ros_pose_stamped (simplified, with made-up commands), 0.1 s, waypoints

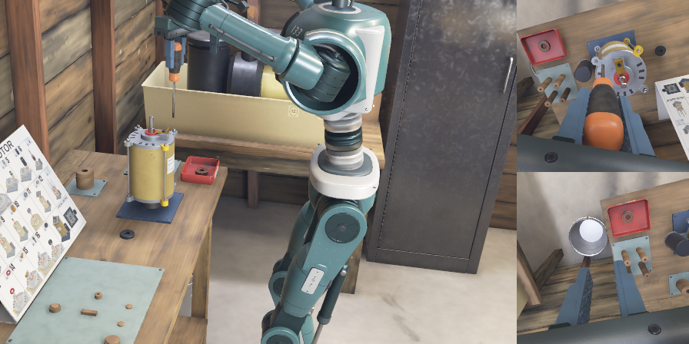R 374 -311 384, 0 -1 -100, 0 100 -1, 25. L 429 -33 414, 1 0 -100, 45 89 1, 29. Base. Camera 61 1607 921, 7 -90 -43, -99 -11 7
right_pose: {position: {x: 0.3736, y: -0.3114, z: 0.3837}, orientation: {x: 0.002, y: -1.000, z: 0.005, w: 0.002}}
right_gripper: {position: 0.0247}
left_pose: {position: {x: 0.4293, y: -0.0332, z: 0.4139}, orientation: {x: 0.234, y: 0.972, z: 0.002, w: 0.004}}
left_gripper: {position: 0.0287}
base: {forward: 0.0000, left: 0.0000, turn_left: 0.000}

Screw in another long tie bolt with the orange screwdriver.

right_pose: {position: {x: 0.3732, y: -0.3110, z: 0.3842}, orientation: {x: 0.002, y: -1.000, z: 0.005, w: 0.002}}
left_pose: {position: {x: 0.4292, y: -0.0483, z: 0.4071}, orientation: {x: -0.141, y: 0.990, z: 0.003, w: 0.004}}
left_gripper: {position: 0.0007}
base: {forward: 0.0000, left: -0.0004, turn_left: 0.000}
